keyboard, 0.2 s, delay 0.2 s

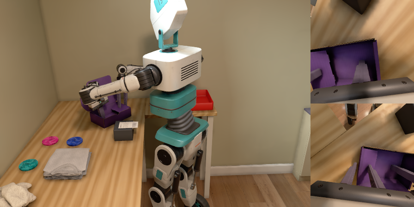R -260 804 1786, -5 100 -6, -69 -8 -72, 44. L -378 858 1668, 11 98 13, -69 17 -70, 0. Base. Camera 873, -1 41 91, 100 4 0

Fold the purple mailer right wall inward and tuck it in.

R> d1 f10 w1 x9
